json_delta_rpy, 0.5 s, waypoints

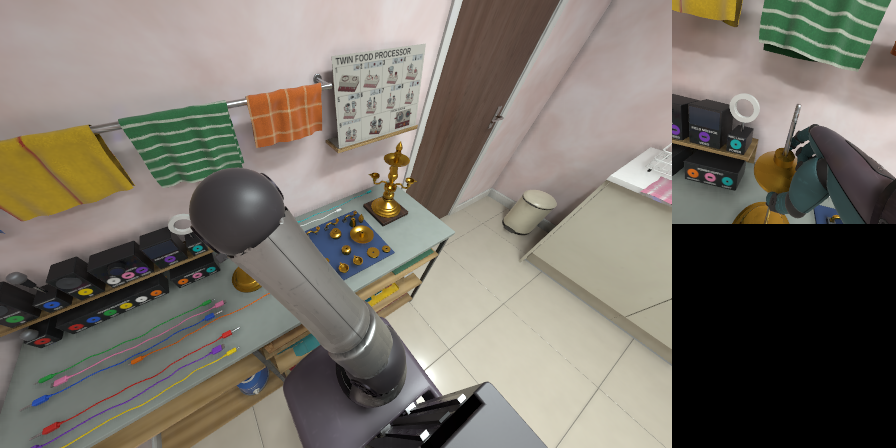R 578 171 1047, 41 41 -81, 91 -16 38, 42, tips 14 10 124, 14 88 125, 6 45 63, -10 43 56, -22 42 51. Base. Camera 11 114 1655, 58 -35 -74, -52 -86 0

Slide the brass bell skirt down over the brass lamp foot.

{"arm": {"position": {"x": -0.9, "y": -0.3, "z": -131.0}, "rotation": {"roll": -0.1, "pitch": -0.2, "yaw": 0.0}, "grip": 0.27, "thumb": {"thumb_x": 3.8, "thumb_y": 31.1, "thumb_z": -5.0}, "index": {"index_x": 2.7, "index_y": -30.0, "index_z": -4.1}, "middle": {"middle_x": 0.0, "middle_y": -0.4, "middle_z": 0.0}, "ring": {"ring_x": -0.2, "ring_y": -0.2, "ring_z": -0.1}, "little": {"little_x": 0.4, "little_y": 0.0, "little_z": -0.1}}, "base": {"forward": -0.1, "left": 0.0, "turn_left": 0.0}}
